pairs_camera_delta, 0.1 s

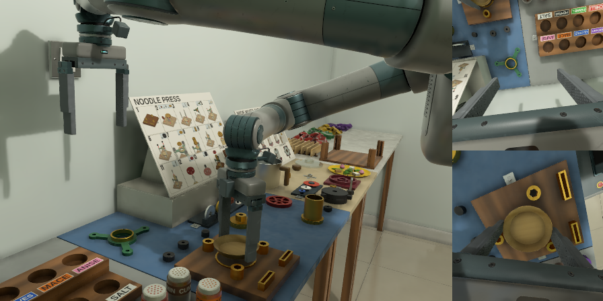R 24 213 846, -5 97 22, 51 22 -84, 103. L -276 -56 800, -6 97 22, -49 17 -85, 128. Base. Camera 449, 5 -97 -22

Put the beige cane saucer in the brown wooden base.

R: position x=+0 y=+14 z=+3 rotation rx=-0.1 ry=+0.0 rz=+0.1 grip=-5 | L: position x=+0 y=+0 z=+0 rotation rx=-0.1 ry=+0.0 rz=+0.0 | base forward=+0 left=+0 turn_left=+0.0
